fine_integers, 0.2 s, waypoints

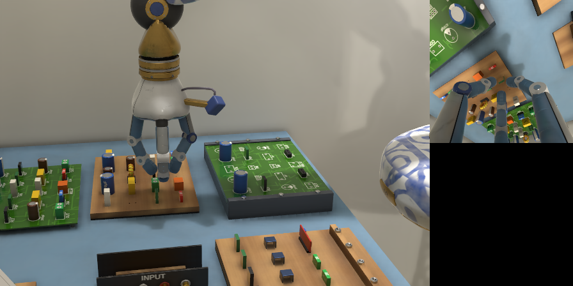R 589 16 74, 0 0 -100, 87 50 0, 21, tips 0 -19 146, 16 9 146, -16 9 146. Base. Camera 604 848 455, -11 -92 -38, -99 11 1
58936,1567,7394,-15668,-27172,-17,2131,0,-1884,14635,1600,926,14637,-1609,943,14630,0,0,0

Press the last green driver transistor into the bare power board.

59904,1526,6467,-15116,-27589,-138,2162,0,-1911,14627,1592,882,14650,-1531,879,14599,-8,8,0
